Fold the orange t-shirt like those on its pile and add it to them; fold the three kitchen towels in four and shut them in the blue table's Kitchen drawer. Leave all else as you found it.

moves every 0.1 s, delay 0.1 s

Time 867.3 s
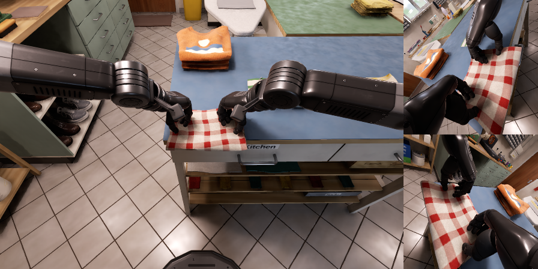C552 R520608342502600498438503578030t515524624i521569625m504569625r488570622l472571609e607555291 L483608341498600497439497421021t515471624i521435625m504433625r487440622l472438609e402527295 E500546

R501484499501500501500i500501501m500501501r500501500l500501500 L499485499502500499500t500503500i500497500m500499500r500494500l500494500
R501479500502500502500 L499480499t500505500i500495500m500497500r500491500l500490500
R501479500503501502500m501501500 L498479499503499498500t500503500i500497500l500493500
R502481499507504504500 L497481499506497496500t500505500i500495500m500496500r500493500l500493500
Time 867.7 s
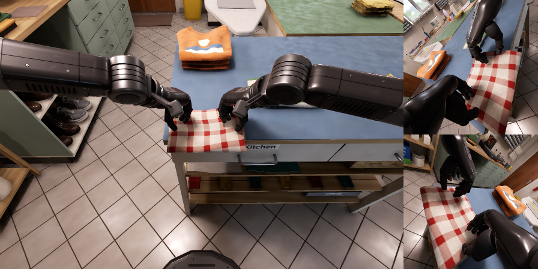C552 R520603341500600499438501578032t515524624i522570626m504570626r488571622l472572609e608553290 L483603341499600499439499421028t515474624i521432625m504431625r487433622l472430609e400525292 E500546

R504484498511507506500t500499500l500501500 L495482499510495494500t500503500i500497500r500496500l500497500
R507485497514510507500 L494482498513494492500t500505500i500496500m500496500r500496500l500496500e481506488
R509486497515510508500 L492482499514494492500t500503500
R512487497515511508500 L490484500513494492500t500504500i500496500m500496500r500496500l500496500
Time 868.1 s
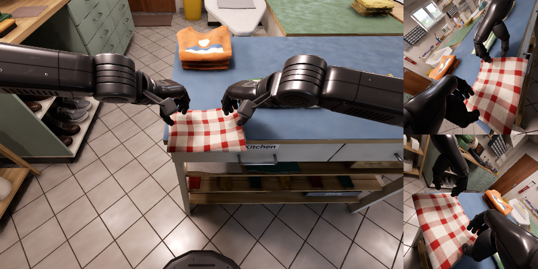C552 R522597342493599514447484583032t515523624i521570626m504570625r488571622l472573609e613554285 L481596342507599513445515418037t515479624i521427625m504427625r487427622l472425609e393527288 E500546

R514489496514510508500i500501499m500501500r500501500 L487485501513494492500
R516488497515511508500 L486485501513494492500t500504500i500496500m500497500r500496500l500496500
R518490497515510507500 L484486501514494492500
R520491496515510508500e514511478 L483486502514494492500t500504500i500497500m500497500r500497500l500497500
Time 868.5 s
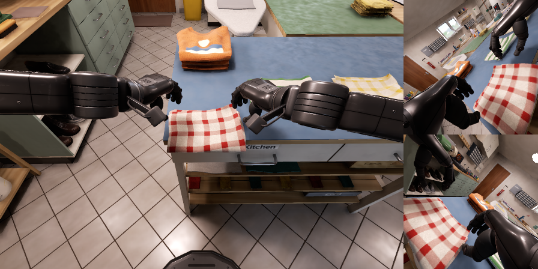C552 R527592342486593535462462584033t515523624i522571625m504571625r488572622l472573609e620559277 L477590343516594531454535418044t515483624i521423625m504423625r487423622l472421609e384535282 E500546

R520493496513510507500 L482488502513494492500
R513496497509507505500 L488492502508496495500
R505498499
L500499500
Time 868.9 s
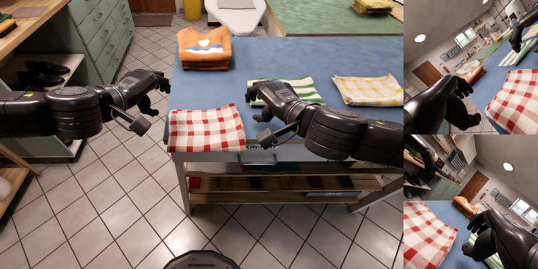C552 R534590342484585550474447581033t515523624i522571625m504571625r488572622l472573609e623562272 L471586345521587545463550422050t515486624i521421625m504421625r487420622l472419609e379541278 E500546

hold
hold
B496500500
B484500501
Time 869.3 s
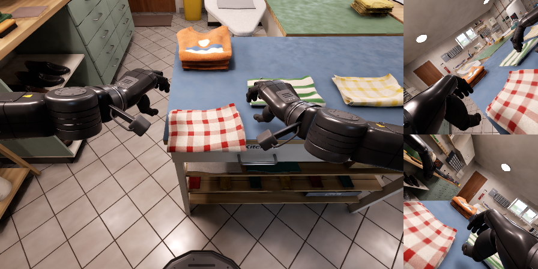C552 R534590342484585550474447581033t515523624i522571625m504571625r488572622l472573609e623562271 L471586345521587545463550422050t515486624i521421625m504421625r487420622l472419609e379540277 E500546

B467501501
B453501501
B446501501
B447501502
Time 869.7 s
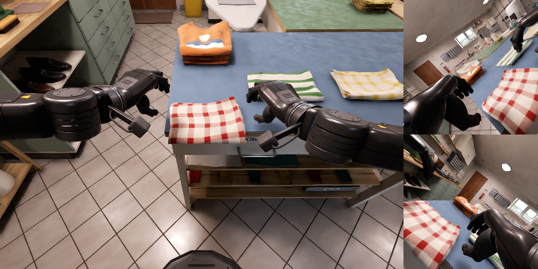C552 R534590340484585550474447581033t515523624i522571625m504571625r488572622l472573609e624562267 L471586344521587545463550422050t515486624i521421625m504421625r487420622l472419609e378540273 E500546

B456501502
B471501501
hold
hold
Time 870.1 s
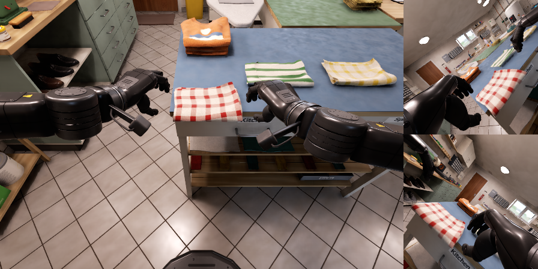C552 R534589343484584551474446580033t515523624i522571625m504571625r488572622l472573609e623562274 L471586346521586546463550422050t515486624i521421625m504421625r487420622l472419609e379541280 E500546

hold
hold
hold
hold
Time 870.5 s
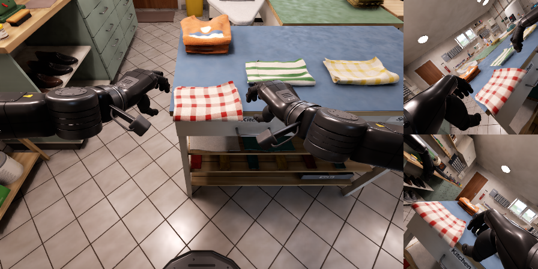C552 R534590341484585550474447581033t515523624i522571625m504571625r488572622l472573609e623562271 L471586345521587545463550421050t515486624i521421625m504421625r487420622l472419609e379540277 E500546

hold
hold
R504511499503502501500m500499500 L500499500
R507523497505504501500t500503500r500499500
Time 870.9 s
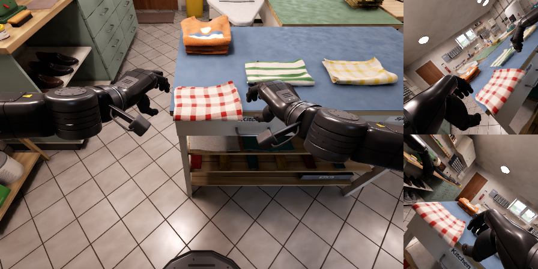C552 R534590342484585551474447581033t515523624i522571625m504571625r488572622l472573609e623563271 L471586345521587545463550422050t515486624i521421625m504421625r487420622l472419609e379540278 E500546

R509531495507506501500t501507499i499498500m500498499
R509530496507506501500t500501500i499501500m500499500l500499500
R508529497507506502500t500504499i500498500m500498500r500499500
R507529498507506502500t500497501m500500501e497520495
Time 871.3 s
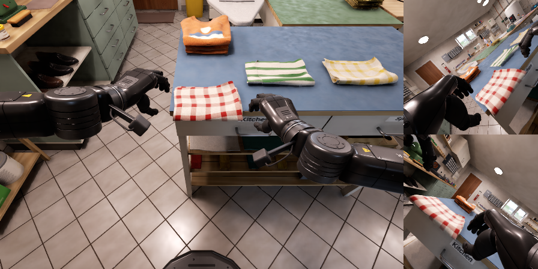C552 R537601341487580559481440577029t515527624i521571625m504570625r488571622l472573609e624572268 L471586345521587545463550422050t515486624i521421625m504421625r487420622l472419609e379540278 E500546

R504528498507506502500t500502500i500499500m499500500
R503527499507506501500t500497501i500500501
R502526500506505501500
R502525501504504500500
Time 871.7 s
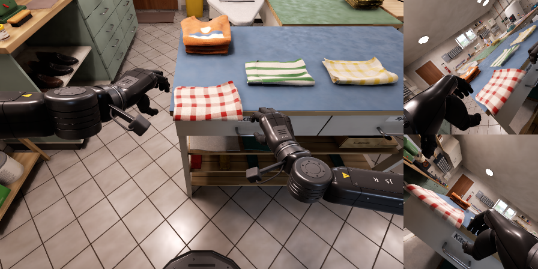C552 R539612341490574567489432573029t515526624i521570626m504569625r488570622l472572610e621580267 L471586345521587545463550422050t515486624i521421625m504421625r487420622l472419609e379540278 E500546

R502524504503503500500i500499500
R502523506503502500500
R502523508503503501500m501500500e492512503
R502522509503503501500
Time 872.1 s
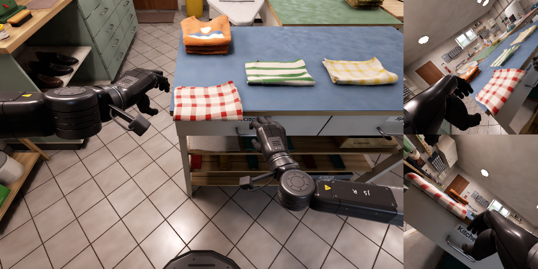C552 R540622343492570570492429570030t515524625i521569626m503570625r488570622l472572610e618586267 L471586345521587545463550422050t515486624i521421625m504421625r487420622l472419609e379540278 E500546

R503520510504503500500
R503519510503502500500
R502512507502502500500
L500499499
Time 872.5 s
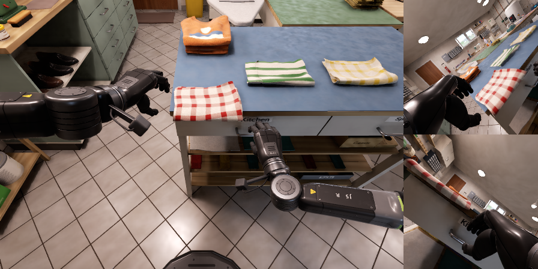C552 R541630347494567574495426567030t515524625i521569626m504570625r488570622l472572610e615591268 L471586345521587545463550421050t515486624i521421625m504421625r487420622l472419609e379540278 E500546

hold
hold
R500502503r500499500
R500506507t500501500m500499500l500499500
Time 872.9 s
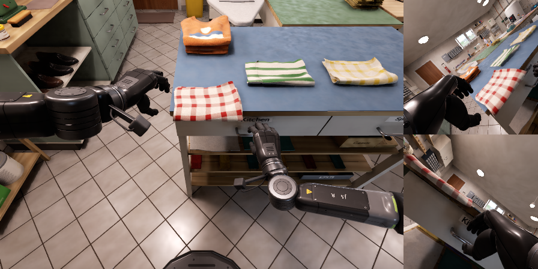C552 R541631348495567574495426567030t515524625i521569626m504570625r488570622l472572610e615591268 L471586345521587545463550422050t515486624i521421625m504421625r487420622l472419609e379540278 E500546

R499508510
R499509510i500499500r500499500
R499508510
R500508509m500499500l501499500
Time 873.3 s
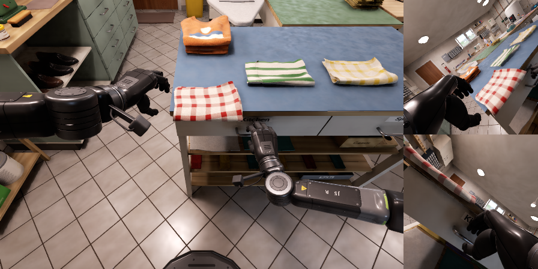C552 R541635352495567574495426567028t515525625i521568626m504569625r488569622l472571610e613593270 L471586345521587545463550422050t515486624i521421625m504421625r487420622l472419609e379540278 E500546

R499508509e494502507
R499508509
R499504506
R500501502
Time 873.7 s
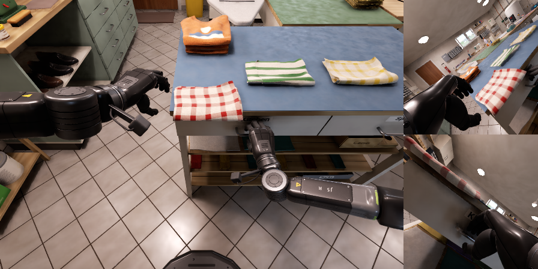C552 R541638356495567574495426567028t515525625i521568626m504568625r488569622l473570610e610593272 L471586345521587545463550422050t515486624i521421625m504421625r487420622l472419609e379540278 E500546

hold
hold
Rt500506500i500493500m500495500r500495500l500495500
hold
Rt500506500i500493500m500495500r500495500l500495500
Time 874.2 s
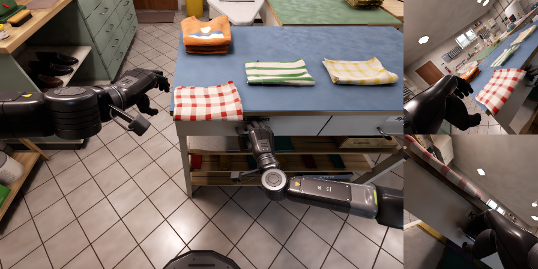C552 R541638356495567574495426567019t515529625i521563626m504564625r488565622l473567610e610593272 L471586345521587545463550422050t515486624i521421625m504421625r487420622l472419609e379540278 E500546

Rt500505500i500493500m500495500r500495500l500494500
Rt500505500i500493500m500495500r500495500l500494500
Rt500505500i500493499m500495500r500495500l500494500
Rt500505500i500497499m500495500r500495500l500494500
